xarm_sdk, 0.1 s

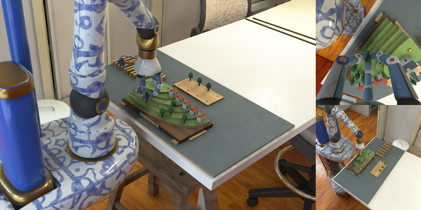R 337 75 89, 1 -1 -100, 99 17 1, 14, tips 0 -15 146, 13 7 147, -13 8 147. Base. Camera -459 -866 864, 56 62 -55, 76 -65 4
arm.set_servo_cartesian([336.6, 74.8, 88.9, 179.7, 0.4, 99.8])
arm.set_gripper_position(84)
arm.move_thumb(0.0, -15.1, 146.4)
arm.move_index(12.5, 7.2, 146.6)
arm.move_middle(-13.5, 7.7, 146.8)
base.move(0.0, 0.0, 0.0)

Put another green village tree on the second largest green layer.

arm.set_servo_cartesian([336.3, 75.2, 87.3, 179.9, 0.5, 99.8])
arm.set_gripper_position(0)
arm.move_thumb(0.0, -11.8, 144.7)
arm.move_index(8.4, 3.4, 144.5)
arm.move_middle(-9.3, 5.5, 144.7)
base.move(0.0, -0.2, 0.0)
